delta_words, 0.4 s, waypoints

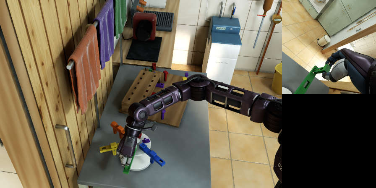R -39 914 678, -19 98 8, -22 4 -98, 21, tips 12 22 104, 19 56 105, 5 55 105, -8 36 47, -18 35 43. Base. Camera 1093, 1 65 76, 100 -2 0

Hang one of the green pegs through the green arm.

R down 5 close 14t500515496i500494499m500490496r500500500l500500500 B500500500
